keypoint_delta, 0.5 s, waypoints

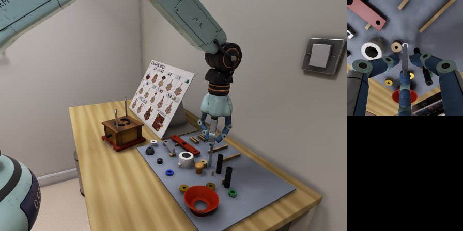R 131 315 571, -1 100 0, 70 1 -72, 21, tips 0 -18 147, 16 9 147, -16 9 147. Base. Camera 428, 1 39 92, 100 -3 0

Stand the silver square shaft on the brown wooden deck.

R500500500515500485485500515t500512500i491495500m508495500 B499500500
